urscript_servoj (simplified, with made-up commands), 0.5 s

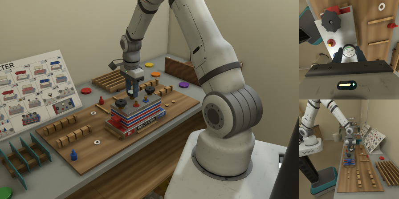R joints 38 39 104 0 37 -98, 484 -327 153, 1 0 -100, 87 -50 1, 41. Torso joints 589. Base. Camera 55 580 703, 31 -81 -50, -93 -36 1
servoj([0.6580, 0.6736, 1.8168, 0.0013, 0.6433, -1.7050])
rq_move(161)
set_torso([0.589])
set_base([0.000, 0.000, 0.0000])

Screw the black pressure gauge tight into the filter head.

servoj([0.6570, 0.6764, 1.8120, 0.0000, 0.6544, -0.6086])
rq_move(186)
